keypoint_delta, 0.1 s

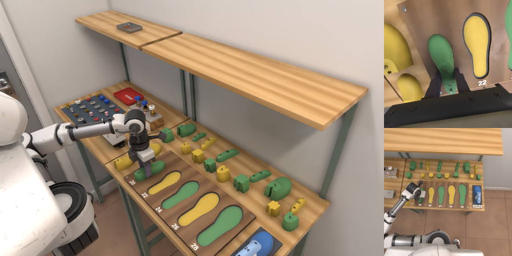R -217 729 739, -1 100 0, 62 1 -79, 31. Base. Camera 765, -3 59 81, 100 6 0

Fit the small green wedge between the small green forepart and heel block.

R500502500490500512509501488
